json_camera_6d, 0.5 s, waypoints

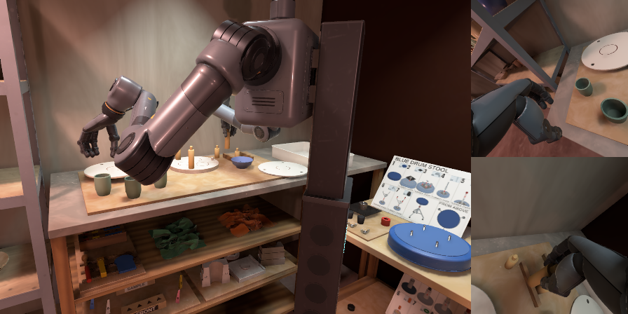R -44 -125 1582, -1 96 26, 42 -23 88, 20, tips 16 27 123, 25 63 125, 6 64 125, -13 57 121. L -419 -15 932, -1 97 25, 97 7 -22, 49, tips 17 -14 124, 27 -80 125, 6 -80 125, -16 -80 121. Base. Camera 1240, 2 -97 -25
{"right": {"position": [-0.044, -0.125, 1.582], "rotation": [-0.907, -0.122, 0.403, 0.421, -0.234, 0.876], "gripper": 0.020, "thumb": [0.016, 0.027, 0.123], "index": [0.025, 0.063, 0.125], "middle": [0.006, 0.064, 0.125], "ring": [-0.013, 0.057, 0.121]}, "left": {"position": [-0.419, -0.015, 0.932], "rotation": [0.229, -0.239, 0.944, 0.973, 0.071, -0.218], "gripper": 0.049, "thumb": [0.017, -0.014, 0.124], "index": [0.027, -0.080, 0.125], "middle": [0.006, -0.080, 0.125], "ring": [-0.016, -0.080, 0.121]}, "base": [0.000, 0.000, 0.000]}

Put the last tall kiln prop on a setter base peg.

{"right": {"position": [-0.117, -0.100, 1.518], "rotation": [-0.971, -0.076, 0.225, 0.237, -0.259, 0.936], "gripper": 0.004, "thumb": [0.018, 0.046, 0.118], "index": [0.024, 0.052, 0.121], "middle": [0.006, 0.057, 0.123], "ring": [-0.014, 0.057, 0.121]}, "left": {"position": [-0.419, -0.015, 0.931], "rotation": [0.227, -0.240, 0.944, 0.974, 0.073, -0.216], "gripper": 0.049, "thumb": [0.017, -0.014, 0.124], "index": [0.026, -0.080, 0.125], "middle": [0.006, -0.080, 0.125], "ring": [-0.016, -0.080, 0.121]}, "base": [0.000, 0.000, 0.000]}
